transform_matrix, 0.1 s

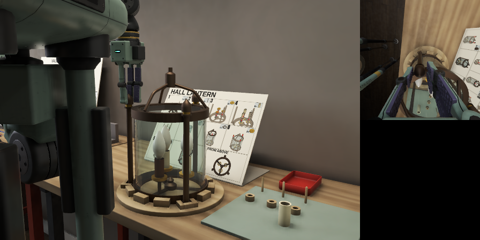R 499 -96 272, 0 0 -100, 93 -38 0, 31. Base. Camera -378 -348 367, 98 12 -18, 12 -99 0
matrix: 0.377 0.926 -0.001 0.499 0.926 -0.377 0.000 -0.096 -0.001 -0.001 -1.000 0.272; gripper: 0.031
base: 0.000 0.000 0.000

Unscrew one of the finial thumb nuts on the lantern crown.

matrix: 0.702 0.712 -0.001 0.499 0.712 -0.702 0.000 -0.096 -0.001 -0.001 -1.000 0.272
